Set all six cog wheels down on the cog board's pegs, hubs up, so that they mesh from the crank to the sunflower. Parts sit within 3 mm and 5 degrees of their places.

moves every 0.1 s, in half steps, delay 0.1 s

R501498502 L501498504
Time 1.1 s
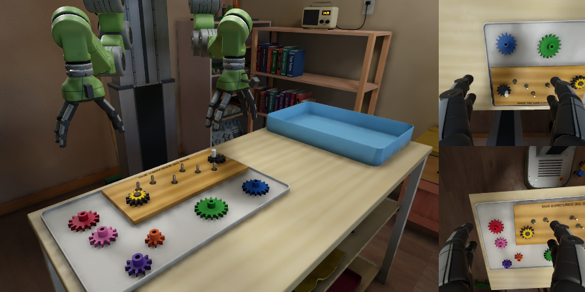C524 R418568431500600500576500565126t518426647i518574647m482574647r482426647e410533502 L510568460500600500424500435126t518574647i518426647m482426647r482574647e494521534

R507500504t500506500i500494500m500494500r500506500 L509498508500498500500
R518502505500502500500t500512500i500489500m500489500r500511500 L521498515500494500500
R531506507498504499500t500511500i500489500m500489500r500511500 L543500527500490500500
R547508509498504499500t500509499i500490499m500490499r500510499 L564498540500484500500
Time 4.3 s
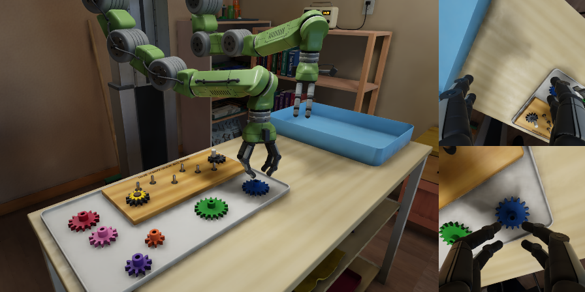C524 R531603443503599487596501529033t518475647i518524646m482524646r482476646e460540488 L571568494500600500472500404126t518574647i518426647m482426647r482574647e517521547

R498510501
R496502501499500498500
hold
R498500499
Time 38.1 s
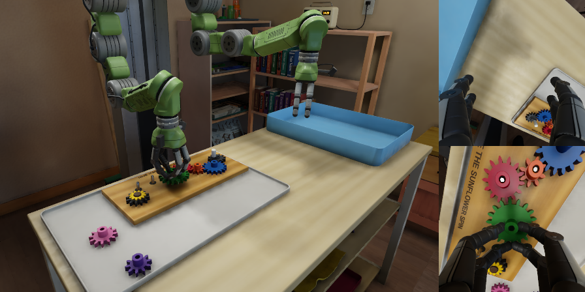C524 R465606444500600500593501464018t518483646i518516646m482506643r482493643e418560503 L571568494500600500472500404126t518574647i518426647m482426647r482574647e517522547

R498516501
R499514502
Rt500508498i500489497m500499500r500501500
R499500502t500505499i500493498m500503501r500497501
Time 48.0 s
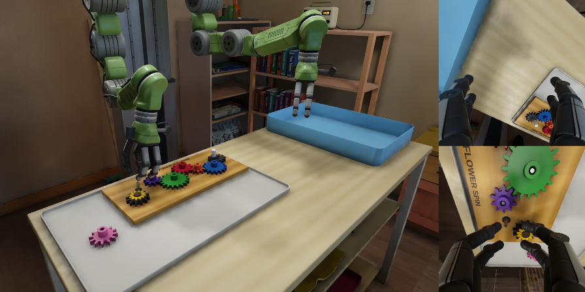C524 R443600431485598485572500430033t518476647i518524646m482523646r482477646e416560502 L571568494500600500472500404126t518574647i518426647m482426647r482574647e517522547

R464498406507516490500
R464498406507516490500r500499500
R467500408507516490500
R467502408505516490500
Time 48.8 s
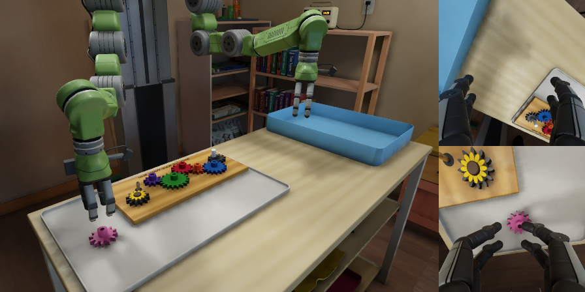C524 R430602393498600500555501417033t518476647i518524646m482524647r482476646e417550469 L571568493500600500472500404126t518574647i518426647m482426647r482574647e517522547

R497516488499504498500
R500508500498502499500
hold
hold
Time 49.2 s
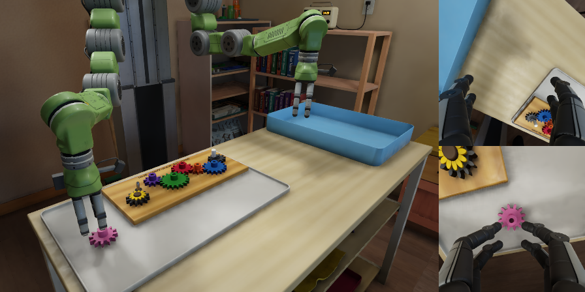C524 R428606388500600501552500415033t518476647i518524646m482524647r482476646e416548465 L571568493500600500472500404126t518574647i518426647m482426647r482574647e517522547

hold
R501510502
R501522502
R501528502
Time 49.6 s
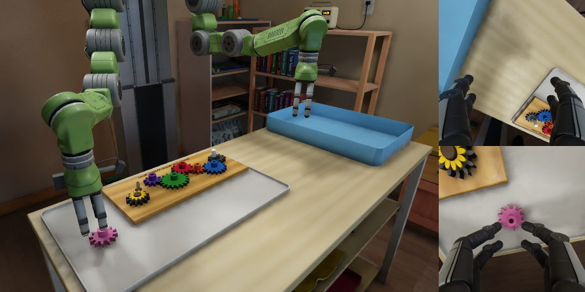C524 R428607388500600500552500415033t518476647i518524646m482524647r482476646e416548465 L571568493500600500472500404126t518574647i518426647m482426647r482574647e517522547

R501528502t500503500i500498500m500497500r500502500
R499522504t500506500i500492500m500495500r500508500
R499514502i500490500m500495500r500510500
Rt500506500i500495500m500495500r500504500
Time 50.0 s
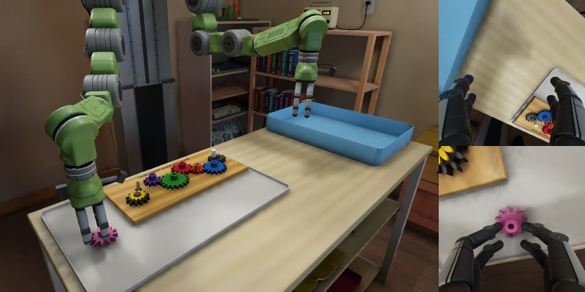C524 R428613388500600500552500415028t518478647i518522646m482522647r482478646e416549465 L571568493500600500472500404126t518574647i518426647m482426647r482574647e517522547

Rt500505500i500496500m500495500r500504500
Rt500502499i500498499m500498499
Rt500504498i500491497m500494498r500507498
Rt500508497i500486495m500490496r500511496
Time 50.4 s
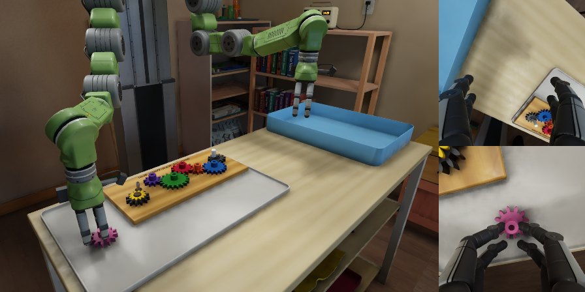C524 R428614388500600500552500415019t518483647i518517647m482516646r482484646e416549465 L571568493500600500472500404126t518574647i518426647m482426647r482574647e517522547

R501496504t500509496i500485494m500489495r500512495
R501482504t500511496i500485494m500491496r500509496
R500464506m500495499r500505498
R502442522500502500500m500496499
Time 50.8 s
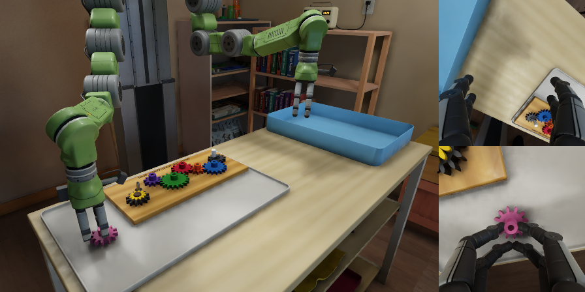C524 R429611389500600500552500415016t518483646i518515646m482507642r482495643e416549466 L571568493500600500472500404126t518574647i518426647m482426647r482574647e517522547

R506430542500504500500
R513438567500506500500
R518456589502506499500
R519474601502506501500
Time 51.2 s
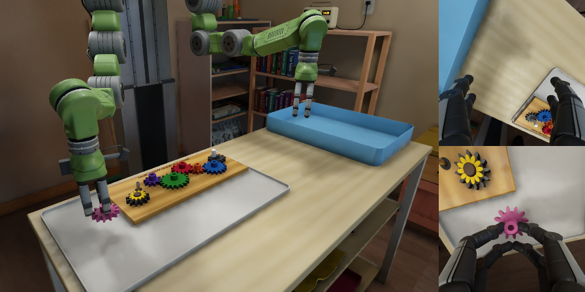C524 R430600397500600499550499413016t518483646i518515646m482507643r482494643e416552473 L571568493500600500472500404126t518574647i518426647m482426647r482574647e517522547

R520488605502508501500
R520500605502508499500
R520504603502506499500
R516510591502504501500
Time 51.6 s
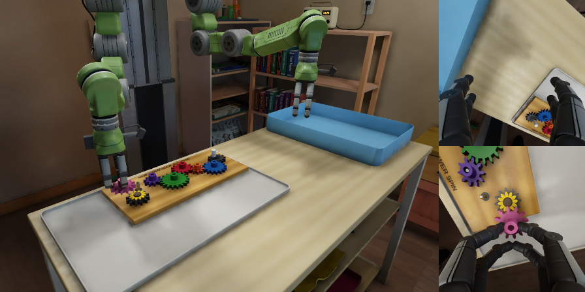C524 R435596422500600499545499411016t518483646i518515646m482507643r482494643e415558495 L571568494500600500472500404126t518574647i518426647m482426647r482574647e517522547

R514514575502504501500
R508516550
R503516524502502499500
R500510508
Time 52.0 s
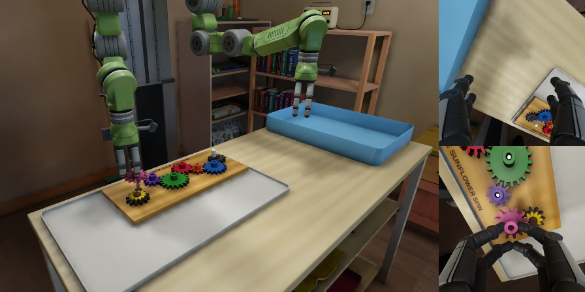C524 R438599435500600499543500409016t518483646i518515646m482507643r482494643e413561505 L571568494500600500472500404126t518574647i518426647m482426647r482574647e517522547

hold
hold
hold
R499504502
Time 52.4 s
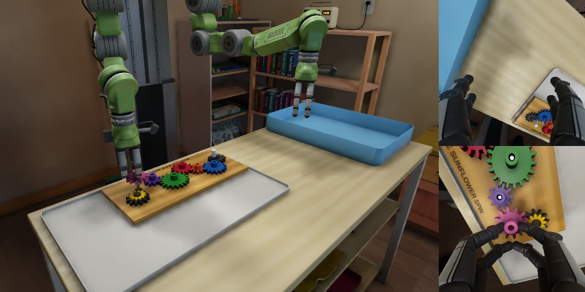C524 R438600436500600500542500409016t518483646i518515646m482507643r482494643e412561505 L571568493500600500472500404126t518574647i518426647m482426647r482574647e517522547

R498510501500498500500
R499512498500496500500
R500514500
R499516502
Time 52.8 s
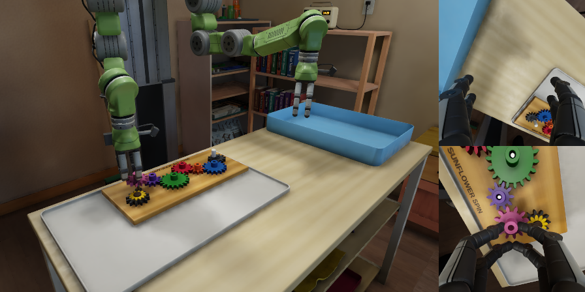C524 R438603435500600500544500410016t518483646i518515646m482507643r482494643e412562505 L571568494500600500472500404126t518574647i518426647m482426647r482574647e517522547

R499518502
R498516501
R499516502
R499516502
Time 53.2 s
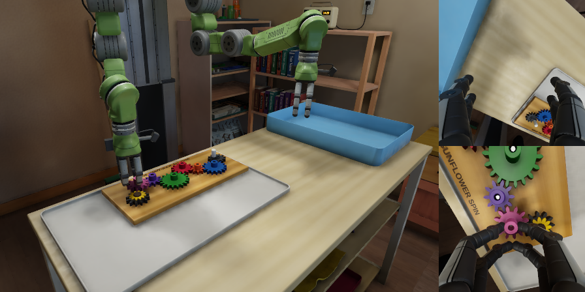C524 R438607436500600500544500410016t518483646i518515646m482507643r482494643e412563506 L571568494500600500472500404126t518574647i518426647m482426647r482574647e517522547

R501514502
hold
hold
R499500502500498500500t500508497i500489496m500497499r500503499
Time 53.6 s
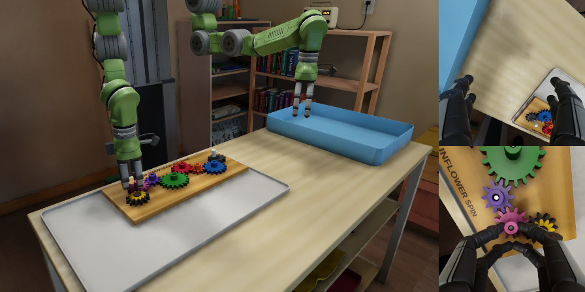C524 R438609436500600500544500410016t518483646i518515646m482507643r482494643e412563506 L571568494500600500472500404126t518574647i518426647m482426647r482574647e517522547

R498498501500496500500t500503499i500496499m500499500r500501500
Rt500499500i500501500m500501500r500499500
Rt500499500i500501500m500501500r500499500
Rt500498500i500502500m500502500r500498500
R499496502t500498500i500502500m500503500r500497500
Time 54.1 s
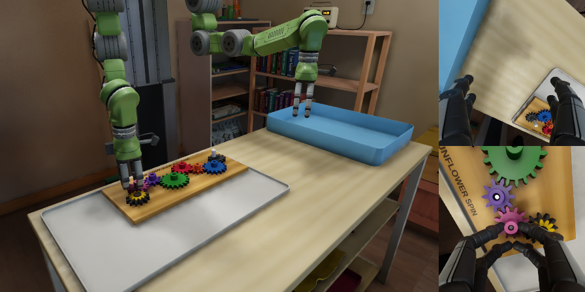C524 R438609435500600500545500411019t518482647i518517646m482508643r482493643e412563506 L571568494500600500472500404126t518574647i518426647m482426647r482574647e517522547

R501484502t500494500i500505500m500508501r500492501
R500466500t500490500i500511500m500516502r500483502
R501444496m500516503r500482503
R503428491i500507500m500512502
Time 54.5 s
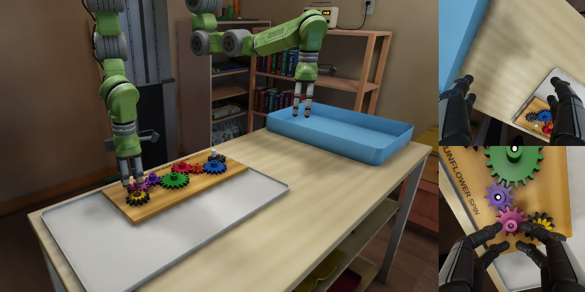C524 R438604435500600500545500411035t518473647i518524646m482519645r482482645e413562505 L571568494500600500472500404126t518574647i518426647m482426647r482574647e517522547

R508430483m500507501r500493501
R508440479r500496500
R505458482r500498500
R503476489
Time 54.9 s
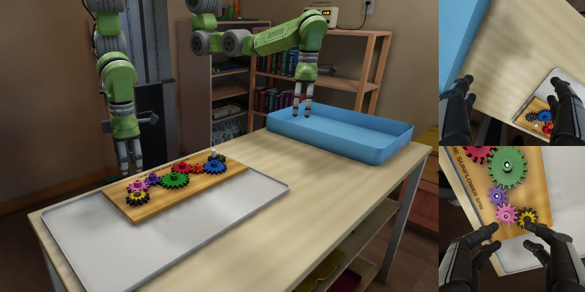C524 R439590431500600500545500411042t518471647i518529646m482529646r482471646e415554498 L571568494500600500472500404126t518574647i518426647m482426647r482574647e517522547

R501488496
Re497484505
hold
hold
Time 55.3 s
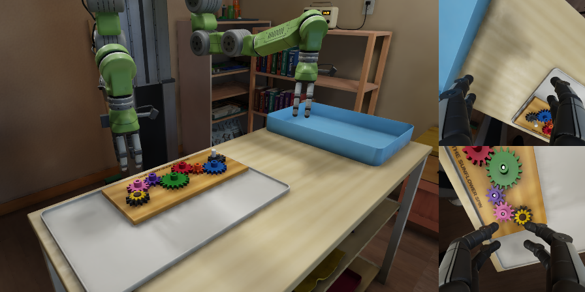C524 R440588430500600500545501411043t518471647i518529646m482529646r482471646e415552498 L571568494500600500472500404126t518574647i518426647m482426647r482574647e517522547

hold
Re499492504
Re499492504
hold
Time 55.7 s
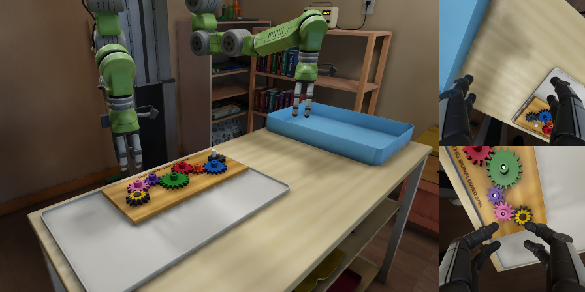C524 R440588430500600500545500411043t518471647i518529646m482529646r482471646e415552498 L571568494500600500472500404126t518574647i518426647m482426647r482574647e517522547

hold
hold
Re499492504
Re499492504
